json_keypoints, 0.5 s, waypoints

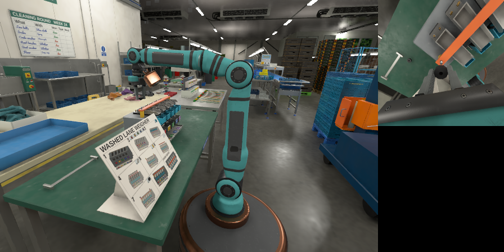R 372 461 321, 1 -1 -100, 42 -91 1, 31. Base. Camera -708 437 531, 91 -23 -34, -24 -97 2
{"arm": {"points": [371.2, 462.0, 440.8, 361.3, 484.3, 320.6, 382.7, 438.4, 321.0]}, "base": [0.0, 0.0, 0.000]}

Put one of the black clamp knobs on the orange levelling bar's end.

{"arm": {"points": [370.8, 461.2, 420.7, 363.4, 478.4, 300.6, 380.0, 442.9, 300.9]}, "base": [0.0, -0.1, 0.000]}
